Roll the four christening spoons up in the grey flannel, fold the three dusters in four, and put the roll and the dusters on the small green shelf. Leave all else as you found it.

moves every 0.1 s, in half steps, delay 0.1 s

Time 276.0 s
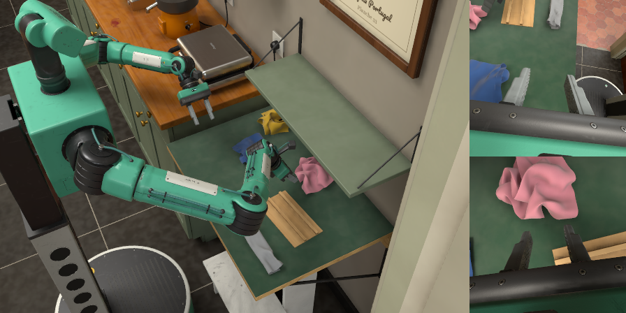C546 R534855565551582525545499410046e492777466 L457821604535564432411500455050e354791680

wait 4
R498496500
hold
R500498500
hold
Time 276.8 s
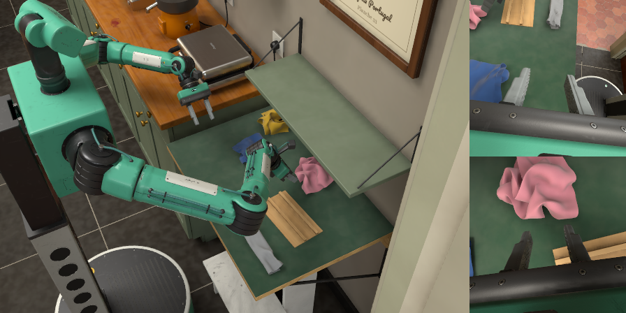C546 R534855566551582525545499411046e492777466 L457821604535564432411500455050e354791680

hold
R512510518502500500503
R527522537502500500506
R531528539
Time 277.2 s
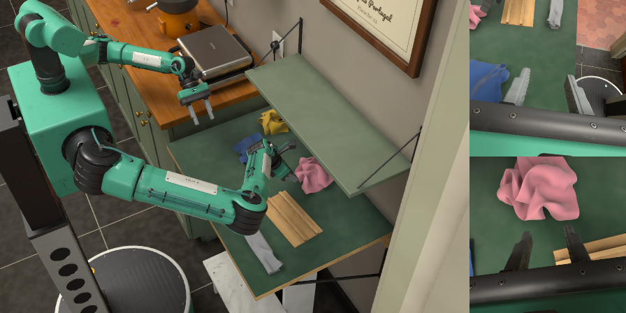C546 R535856567551582526545500411049e492778468 L457821604535564432411500455050e354791680

R527526531
R524526523e499510544
R522526516500500500500
R520526512
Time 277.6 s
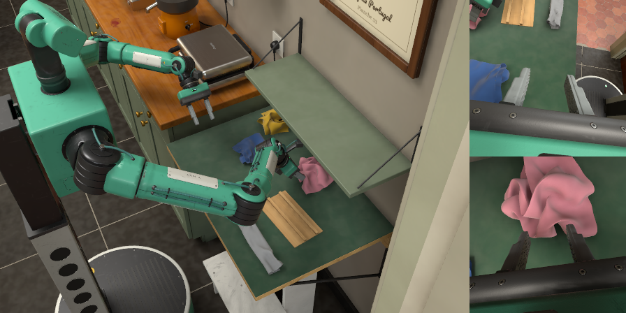C546 R542863575551582526545500411052e491781478 L457821604535564432411500455050e354792680

R518528510
R512522508
R508514502
R502506500
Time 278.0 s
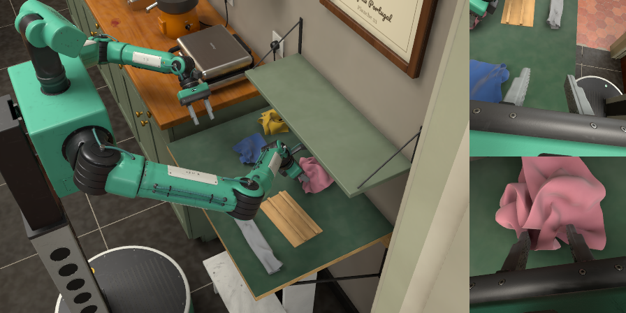C546 R546869577551582525545500410052e490784484 L457821604535564432411500455050e354792680

hold
hold
R500498498500500500490
R500498498500500500490
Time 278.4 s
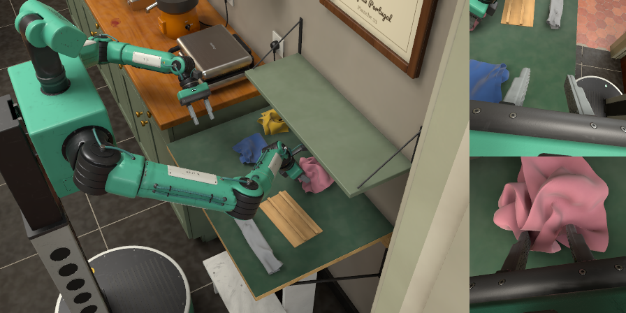C546 R546870578551582526545500411052e490785485 L457821604535564432411500455050e354792680

R498498500500500500497
hold
R498498498500500500490
R498500498500500500490
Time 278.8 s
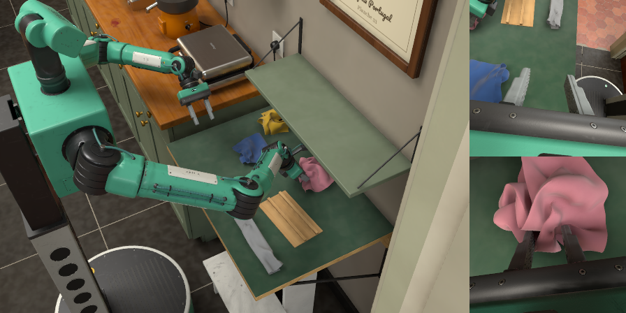C546 R546870578551582526545500411039e490785485 L457821604535564432411500455050e354792680

R498500498500500500497
hold
R500498498500500500490
R500498498500500500490
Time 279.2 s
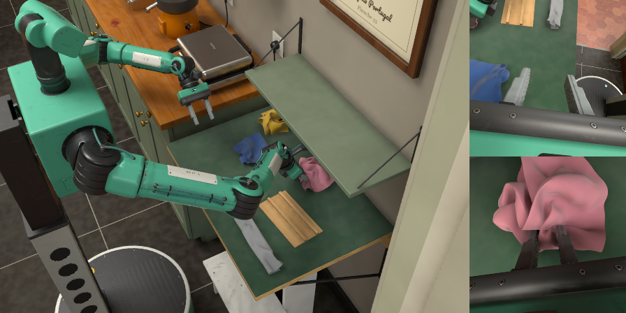C546 R546870578551582525545500411026e490785485 L457821604535564432411500455050e354792680

R498496498500500498497
hold
hold
hold
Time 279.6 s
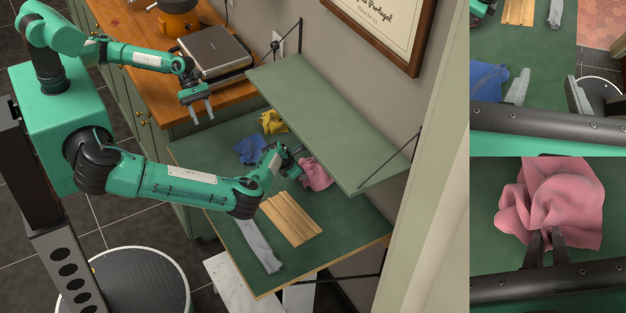C546 R546870578552582525545499411013e490785485 L457821604535564432411500455050e354792680

R498498498502500500494
R498498498500500500494
hold
hold
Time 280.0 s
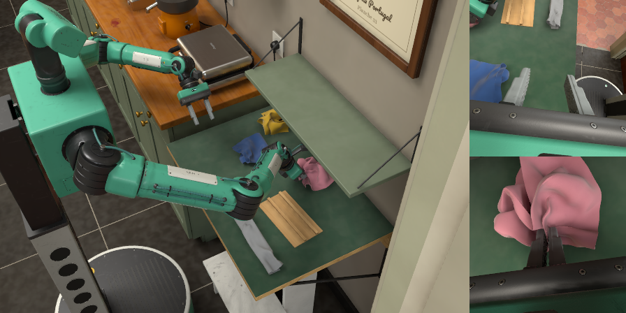C546 R546870578552582525545500410005e490785485 L457821604535564432411500455050e354792680

hold
hold
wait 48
R492484500
R484468500
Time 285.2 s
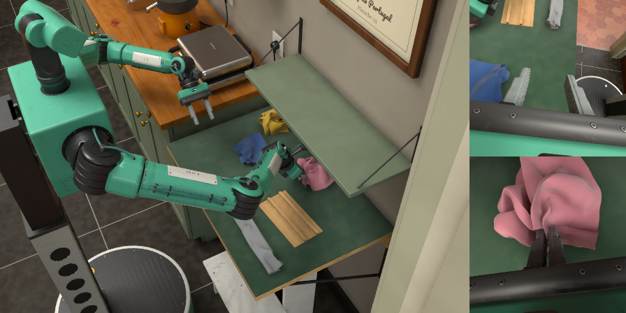C546 R546870578552582525545499410005e490785485 L457821604535564432411500455050e354792680

R476458497502500500495
R472458495e508478482
R472458493
R470454495
